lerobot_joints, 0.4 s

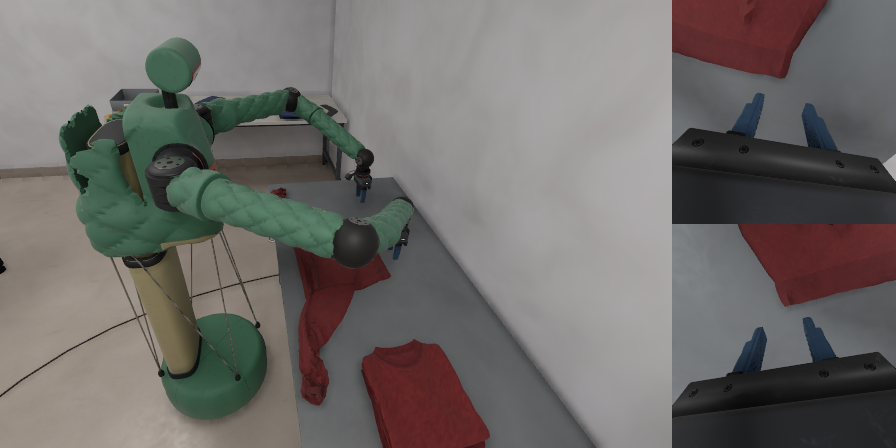R joints 92 41 -111 97 89 -70 55, 809 -200 946, 0 0 -100, -1 100 0, 49. L joints 91 44 -109 99 87 -71 61, 793 224 946, 0 0 -100, -10 100 0, 51. Torso joints 778. Base. Camera 317 -1151 1814, 21 79 -58, 98 -21 5
{"right_j1.pos": 91.8, "right_j2.pos": 40.7, "right_j3.pos": -110.6, "right_j4.pos": 96.6, "right_j5.pos": 88.7, "right_j6.pos": -70.2, "right_j7.pos": 55.2, "right_grip.pos": 44, "left_j1.pos": 90.6, "left_j2.pos": 44.1, "left_j3.pos": -108.9, "left_j4.pos": 99.4, "left_j5.pos": 86.8, "left_j6.pos": -71.2, "left_j7.pos": 61.3, "left_grip.pos": 46, "t1.pos": 778.4, "forward.pos": 0.0, "left.pos": 0.0, "turn_left.pos": 0.0}

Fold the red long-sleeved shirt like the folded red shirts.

{"right_j1.pos": 87.6, "right_j2.pos": 38.9, "right_j3.pos": -112.2, "right_j4.pos": 94.1, "right_j5.pos": 85.7, "right_j6.pos": -66.0, "right_j7.pos": 54.3, "right_grip.pos": 44, "left_j1.pos": 86.8, "left_j2.pos": 42.2, "left_j3.pos": -111.1, "left_j4.pos": 97.6, "left_j5.pos": 83.3, "left_j6.pos": -66.9, "left_j7.pos": 61.6, "left_grip.pos": 43, "t1.pos": 778.8, "forward.pos": 0.2, "left.pos": 0.0, "turn_left.pos": 0.0}
